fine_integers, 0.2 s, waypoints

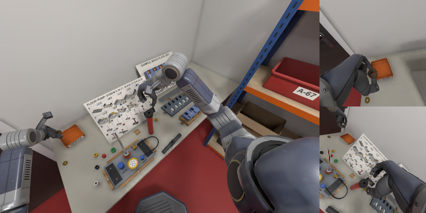R 497 -96 1103, 0 0 -100, 80 60 0, 39, tips 15 20 125, 24 74 125, 6 73 125, -10 40 66, -21 39 60. L 581 390 931, 23 -25 -94, -74 -67 0, 15, tips 17 -26 107, 17 -67 108, 6 -45 63, -10 -43 56, -22 -41 51. Base. Camera 108 -24 1499, 64 -21 -74, -31 -95 0
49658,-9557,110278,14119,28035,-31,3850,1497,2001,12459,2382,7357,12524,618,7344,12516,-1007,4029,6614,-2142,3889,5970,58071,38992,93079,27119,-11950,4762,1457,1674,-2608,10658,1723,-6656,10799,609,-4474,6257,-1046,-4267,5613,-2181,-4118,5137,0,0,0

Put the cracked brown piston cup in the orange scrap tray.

49718,-9540,110241,14125,28049,-28,3862,1509,1969,12463,2379,7363,12522,614,7341,12576,-1012,4029,6622,-2111,3892,5977,60993,39335,90753,27007,-12057,4732,0,1710,-3283,10398,1844,-5962,10507,610,-4476,6250,-1068,-4298,5582,-2096,-4026,5135,-47,-11,-1
